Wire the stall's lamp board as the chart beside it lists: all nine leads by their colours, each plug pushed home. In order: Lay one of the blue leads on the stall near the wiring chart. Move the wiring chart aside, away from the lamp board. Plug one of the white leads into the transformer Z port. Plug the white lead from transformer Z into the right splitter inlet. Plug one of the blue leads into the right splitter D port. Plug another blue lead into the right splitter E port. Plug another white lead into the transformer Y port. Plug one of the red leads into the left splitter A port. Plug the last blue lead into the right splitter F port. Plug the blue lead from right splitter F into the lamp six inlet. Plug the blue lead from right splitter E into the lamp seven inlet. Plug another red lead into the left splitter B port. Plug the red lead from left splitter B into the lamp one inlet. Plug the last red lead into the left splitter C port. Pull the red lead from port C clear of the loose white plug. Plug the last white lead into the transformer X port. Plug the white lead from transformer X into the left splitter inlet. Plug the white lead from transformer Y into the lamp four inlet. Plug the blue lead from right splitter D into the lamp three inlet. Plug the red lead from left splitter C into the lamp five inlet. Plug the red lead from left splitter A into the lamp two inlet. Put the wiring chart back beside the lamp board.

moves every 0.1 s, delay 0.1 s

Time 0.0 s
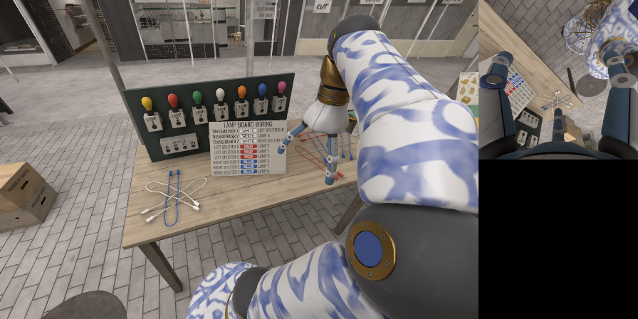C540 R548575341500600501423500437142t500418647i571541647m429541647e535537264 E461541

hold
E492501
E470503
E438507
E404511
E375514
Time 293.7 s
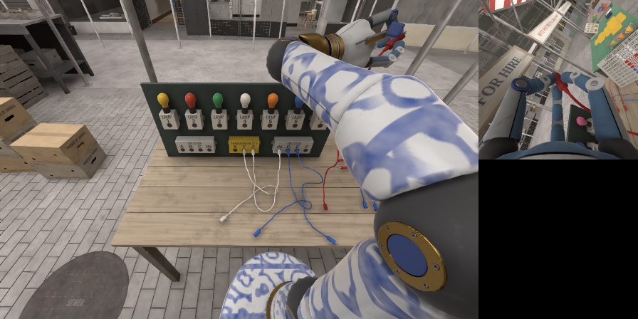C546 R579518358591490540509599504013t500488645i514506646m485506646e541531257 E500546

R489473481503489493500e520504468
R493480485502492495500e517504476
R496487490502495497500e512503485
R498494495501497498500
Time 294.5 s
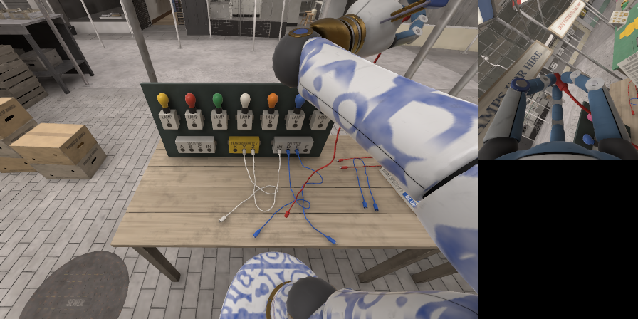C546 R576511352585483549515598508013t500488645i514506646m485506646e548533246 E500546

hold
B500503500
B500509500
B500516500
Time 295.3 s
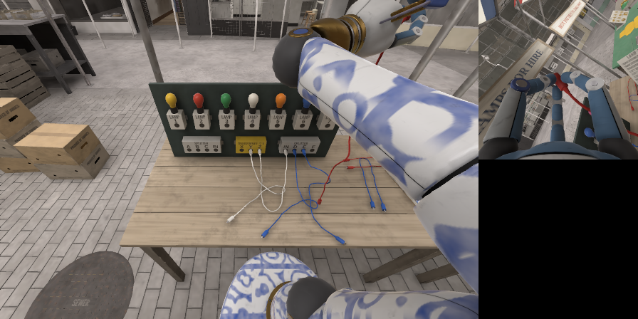C546 R576511352585483549515598508013t500488645i514506646m485506646e550533246 E500546

B500543500
B500546500
B500549499
B500552499
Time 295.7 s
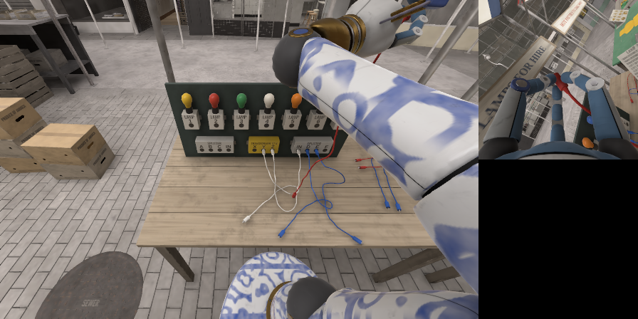C546 R576511352585483549515598508013t500488645i514506646m485506646e548533246 E500546

B500553500
B499554500
B499553499
B500552499
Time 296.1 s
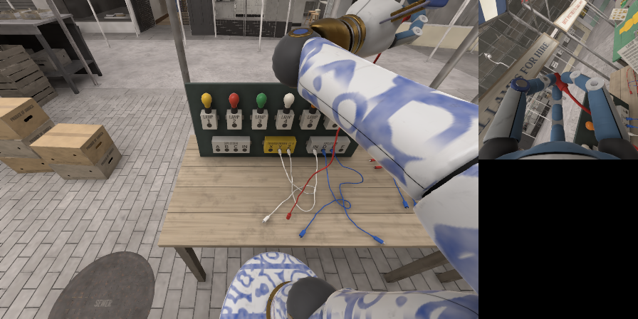C546 R576511352585483549515598508013t500488645i514506646m485506646e548533246 E500546

B500550500
B500548500
B500544499
B500540499
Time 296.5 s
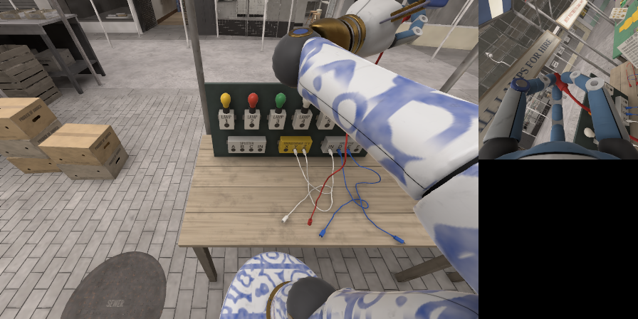C546 R576511352585483549515598508013t500488645i514506646m485506646e551533246 E500546

B500535500
B500530500
B500524500
B500518500
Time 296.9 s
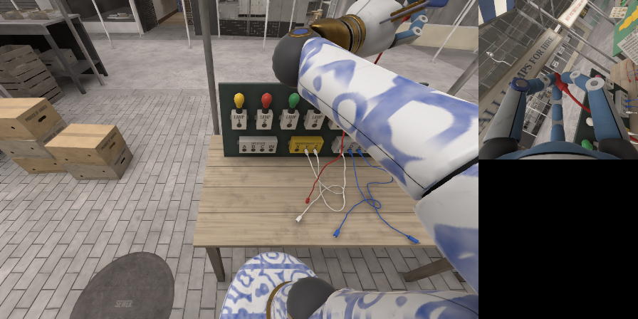C546 R576511352585483549515598508013t500488645i514506646m485506646e549533246 E500546

B500511500
hold
hold
hold
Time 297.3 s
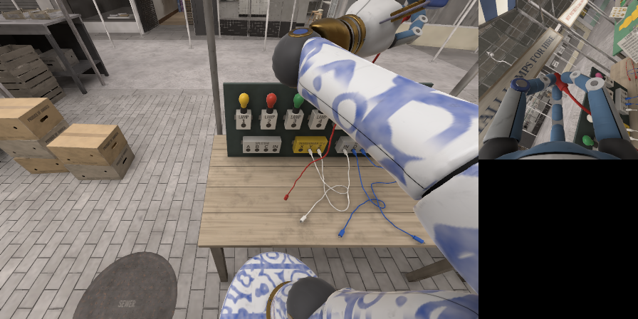C546 R576511352585483549515598508013t500488645i514506646m485506646e548533246 E500546

hold
hold
hold
hold
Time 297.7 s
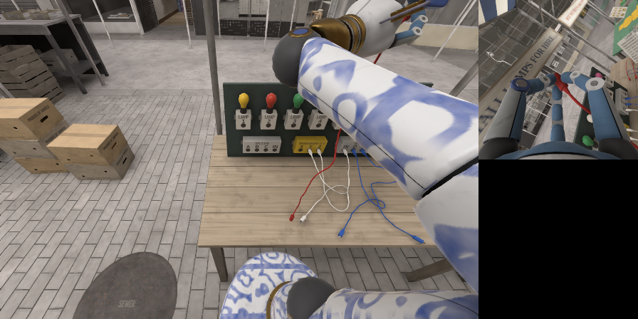C546 R576511352585483549515598508013t500488645i514506646m485506646e548533246 E500546

hold
hold
R497498501
R488494505500499501500
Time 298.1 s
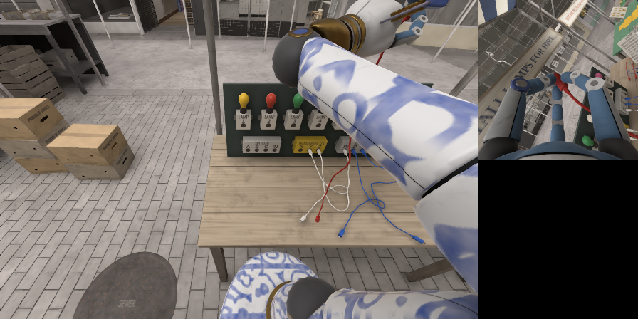C546 R576510353585483549515598508013t500488645i514506646m485506646e548533246 E500546

R474489511499497501500
R458484518499494502500
R444481523499493502500
R431481526498491502500
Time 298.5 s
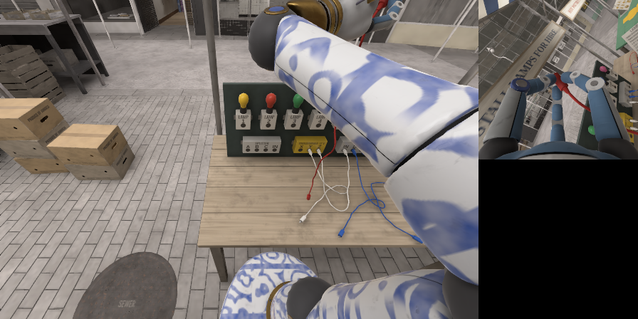C546 R560504359582486555512599508013t500488645i514506646m485506646e543532254 E500546

R418484530497488503500
R409489532497486504500
R404497534497485504500e463508551
R404506536497484503500e465514554
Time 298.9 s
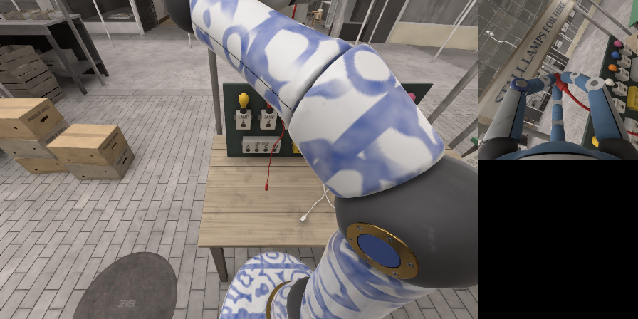C546 R522500372572493570505600505013t500488645i514506646m485506646e528533273 E500546

R415515537496484504500e468519555
R425523536495484504500e471522549
R442529535496487503500e478522542
R459532535496490503500e486521535
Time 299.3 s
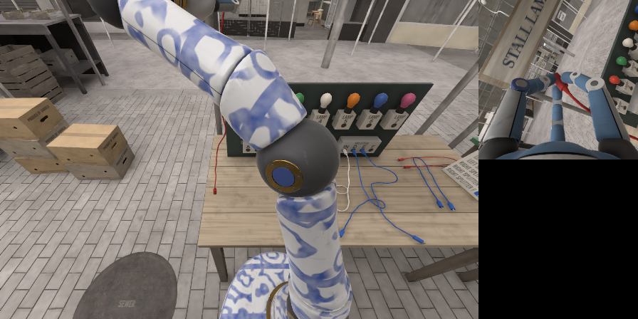C546 R490509388556503583498600497013t500488645i514506646m485506646e516542294 E500546

R475532532497493502500e494518529
R486529527497495502500e500513523
R494521519e503509516
R498511510499498501500e503504508
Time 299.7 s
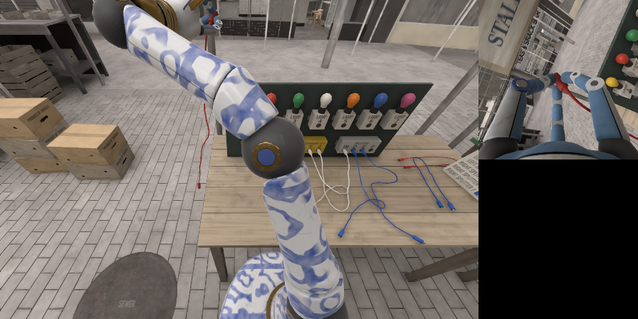C546 R483521399550508586496600493013t500488645i514506646m485506646e514548304 E500546

R500504503
hold
R500500500
hold
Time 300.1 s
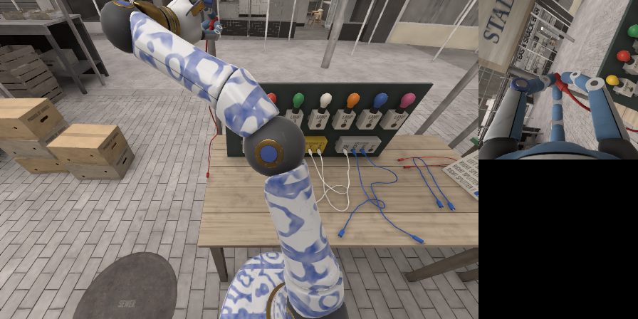C546 R482522400549509587495600492013t500488645i514506646m485506646e514548305 E500546

hold
hold
hold
hold
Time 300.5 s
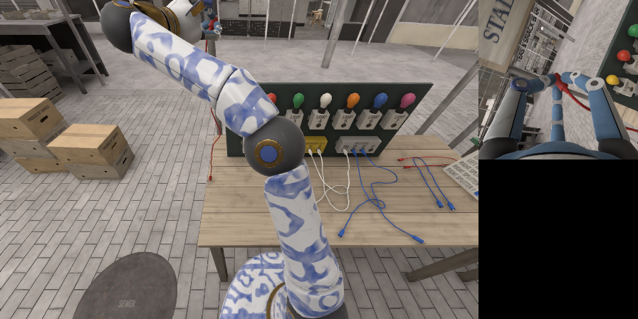C546 R482522400549509587495600492013t500488645i514506646m485506646e514548305 E500546

R500502499t500501500i495499498m506499498
R500504498i494498498
R501505498
R501506498
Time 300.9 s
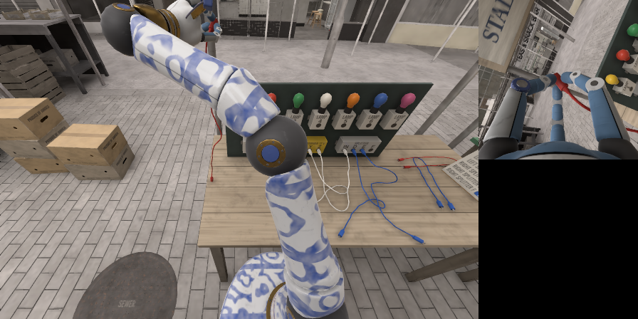C546 R482524400549509587496600492012t500488646i514506646m485506646e515548305 E500546

R501506498t500501499
R500505498
R500505497
R500506498
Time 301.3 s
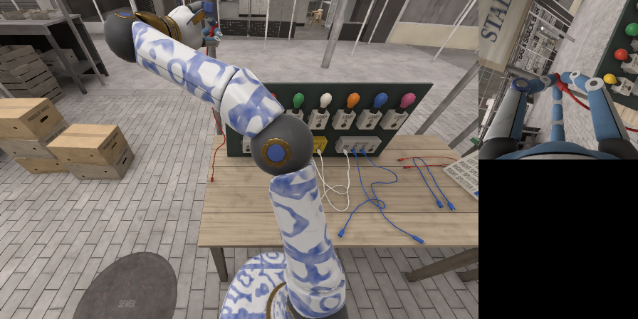C546 R482526399549509587496600492012t500488645i513506646m485506646e517547304 E500546

R500506498m506498497
R500506498
R500506497i494499497
R501507496
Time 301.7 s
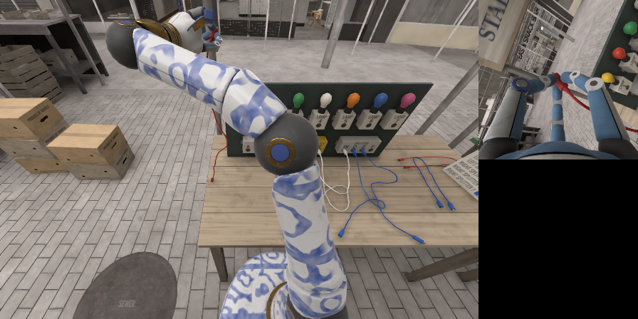C546 R482529398549509587496600492012t500488645i513505646m486506646e518546303 E500546

R500515488
R501525479
R501530474m506499498
R501532474
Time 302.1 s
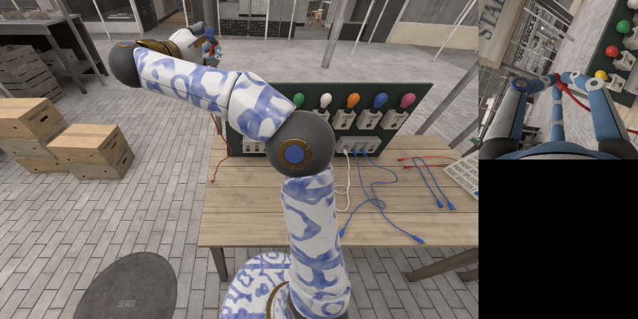C546 R482538391548508587496600493012t500488645i513505646m486506646e523542298 E500546

R500532474
R500532474
R500536472
R501541471
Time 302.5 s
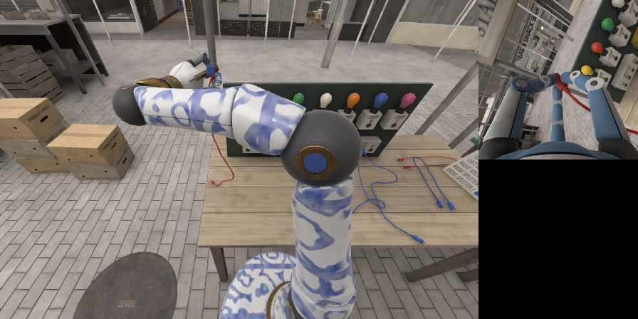C546 R482552380548508587496600493012t500488645i513505646m485506646e526539292 E500546

R501543470
R501543470i494500498
R500544470e496502504
R500541472m507498497e494503505
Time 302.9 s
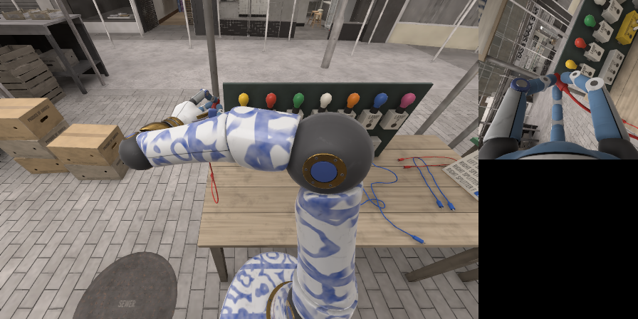C546 R483572366548508587496600494012t500489645i513506646m485506646e526538290 E500546

R500526482i494499498e494502502
hold
hold
R500500501499501500500
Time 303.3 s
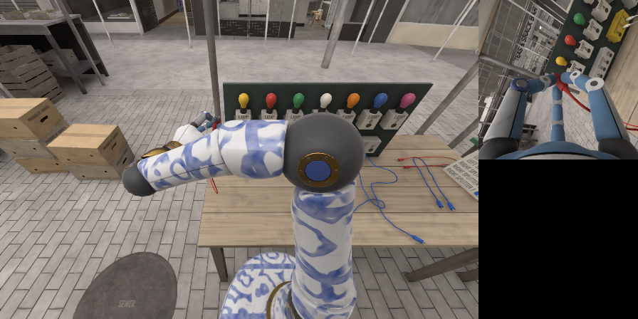C546 R483577363548508587496600493012t500489645i513506646m485506646e524538291 E500546

R500500500499501500500
hold
Rt500500501
hold
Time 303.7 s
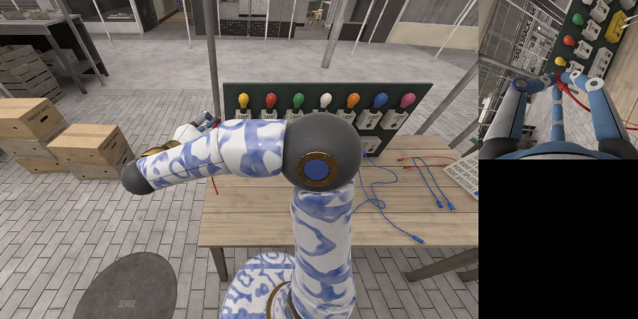C546 R483577363549509587496600492012t500488645i513506646m485506646e524538291 E500546

R500501503
R501509515498498501500
R504525538496495503500t500500499
R511544561492492504500e515514534
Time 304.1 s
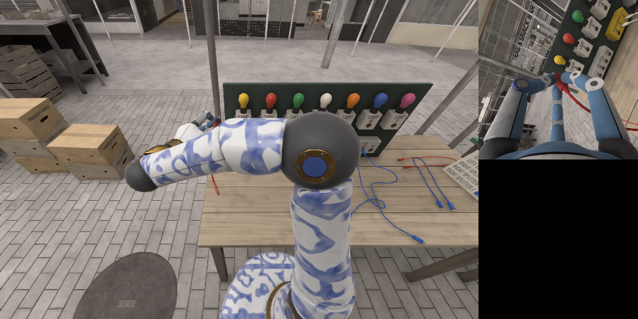C545 R484584373545513588494599488012t500488645i513506646m485506646e525540295 E500546

R519565579489488505500e526523547
R529584586486484506500t500501500m506499498e538531553
R538598579484482507500e549538552
R543605563483481506500e556544547
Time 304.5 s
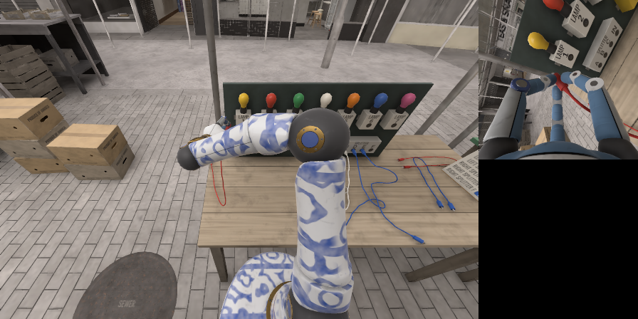C546 R493614403529532590491595470012t500489645i513506646m485506646e538553316 E500546

R545605544483481505500e558547538
R541597525485482504500e555546527
R535583509487484503500e548541517
R525564500490488502500e536533510
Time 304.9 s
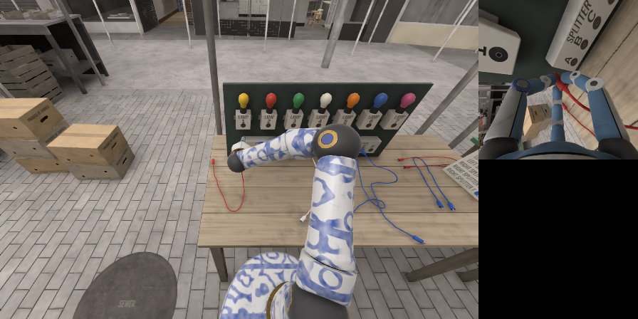C546 R511658416504553584498585447012t500489645i513506646m485506646e559571329 E500546

R515540497494492501500
R506518497497496501500
hold
R500500499
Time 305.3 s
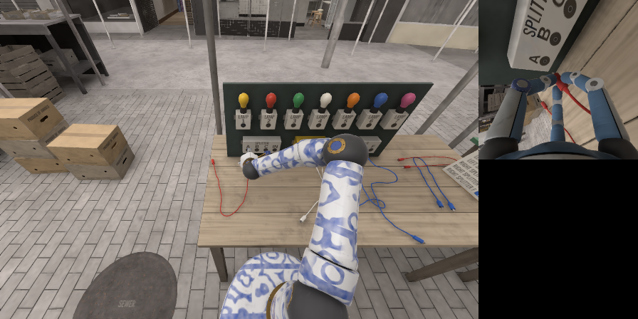C546 R513665415500557582500582443012t500489645i513506646m485506646e564577330 E500546

hold
R500500501t500501499i493498497m508498497
R500499507t500503498i491497495m510496495
R500499514499501500500i490496495
R500499518m510496495
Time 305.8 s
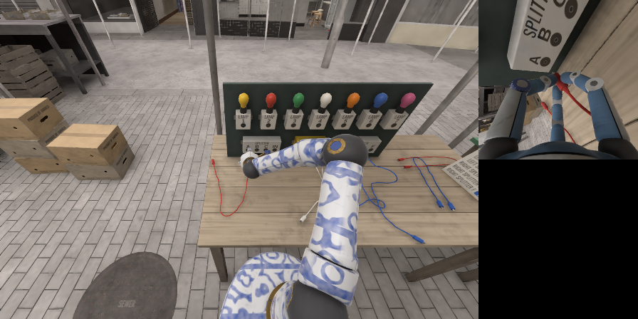C546 R513665418500557582499582443010t500490644i513505646m486506646e564577331 E500546

R500499517499501500500i490497496
R501499511m510497496
R501499505i490498496
hold
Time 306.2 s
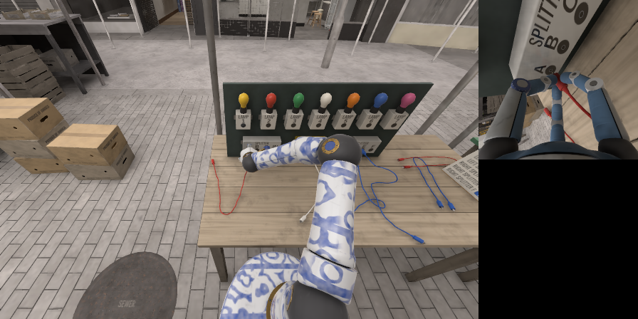C546 R513665423501558581499581442010t500490644i513505646m486505646e562578332 E500546

hold
R500499501501501500500m511497495
R499499503502501500500
R499499505
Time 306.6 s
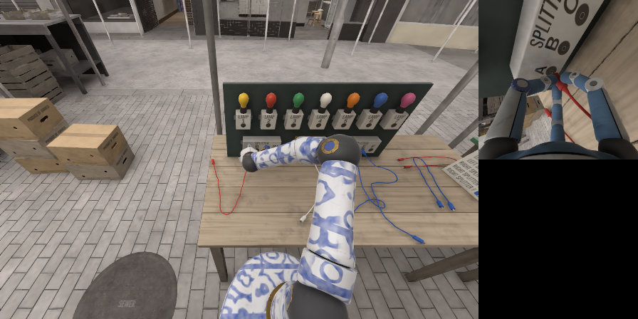C546 R513665424502557582498582443010t500490644i513505646m486505646e562579332 E500546

R500500505m511498495
R501500504
R500500503
R500499503
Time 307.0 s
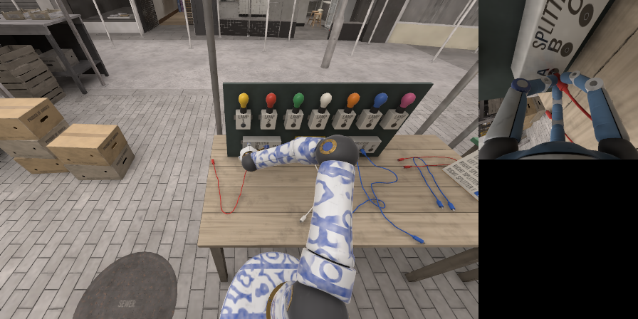C546 R513665425502557582498582443010t500491644i513505646m486506646e561580333 E500546

Rt500501500
hold
hold
Rt500502499i487496494m513495494
R501499502501499500500i487496493m514495493
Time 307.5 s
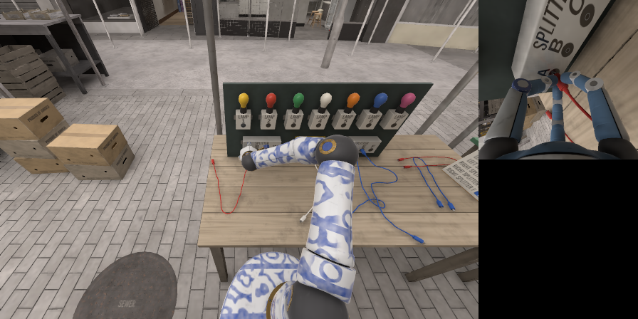C546 R513665425502557582498582443010t500491644i513506646m486506646e561580333 E500546

R501499503i486496493
R501499504
R500499505i487497494
R500499505
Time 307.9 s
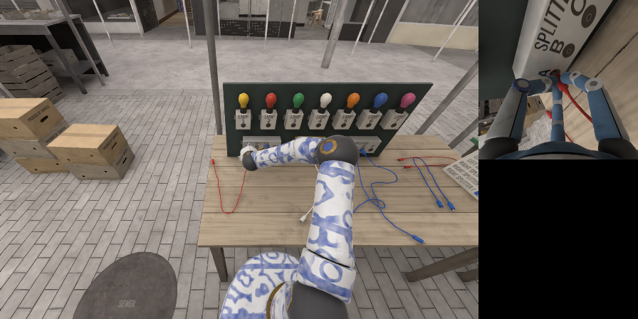C545 R513664426501556583499583444009t500491644i512506646m486506646e561580333 E500546

hold
R501500504
hold
hold
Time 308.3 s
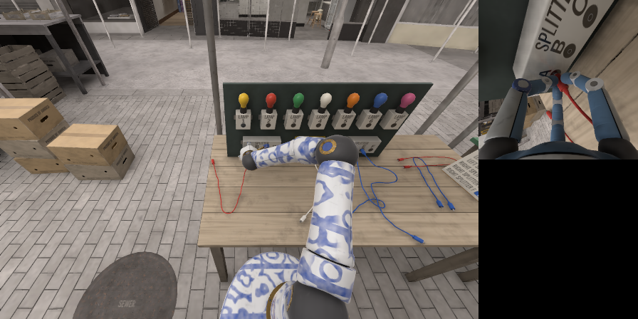C545 R513665426501556583499583444009t500492644i512506646m486506646e561580333 E500546

Rm514496493
Ri490497495m511497495
R501499502t500501500i496499499m504499499
R501499500t500499500i501500500m499500500
Rt500498500i501500500m499500500
